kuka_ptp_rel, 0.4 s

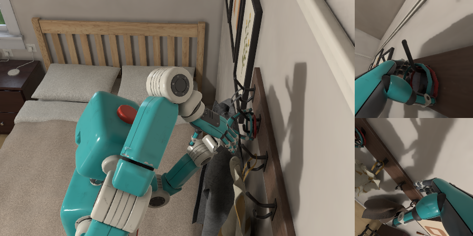R joints 159 5 -96 54 -62 106 -129, 255 3 1842, 0 0 -100, 100 0 0, 63, tips 10 -8 81, 14 69 82, 3 70 83, -8 70 80, -19 69 68. L joints 16 5 12 129 -29 -33 72, 379 257 1661, 100 2 2, 3 -72 -69, 63, tips 12 5 82, 14 -76 78, 3 -65 83, -8 -64 80, -18 -74 63. Torso joints 889. Camera 218 -456 2312, -5 75 -66, 100 6 0

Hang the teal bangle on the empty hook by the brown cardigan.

R: PTP_REL {A1 0.01, A2 -0.03, A3 0.00, A4 -0.06, A5 0.00, A6 0.02, A7 -0.03}
L: PTP_REL {A1 0.62, A2 6.55, A3 -2.30, A4 3.39, A5 5.21, A6 -11.79, A7 -2.49}
L: GRIP(49.9)
